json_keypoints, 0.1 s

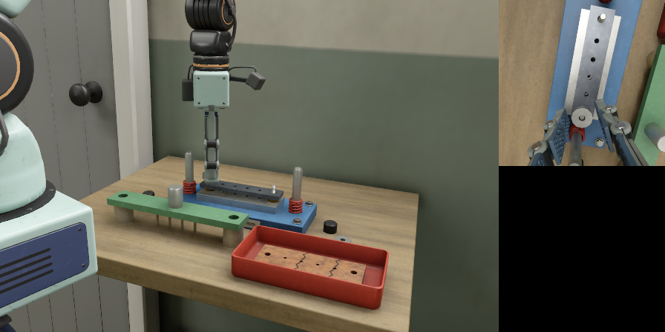R 445 58 84, 1 -1 -100, -71 -70 0, 39. Base. Camera -134 -499 355, 74 59 -31, 63 -77 3
{"arm": {"points": [444.6, 58.2, 203.9, 466.6, 78.2, 83.9, 424.4, 36.9, 83.8]}, "base": [0.0, 0.0, 0.000]}

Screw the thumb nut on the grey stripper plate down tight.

{"arm": {"points": [445.6, 59.0, 203.7, 456.5, 86.6, 83.7, 436.7, 31.0, 83.7]}}
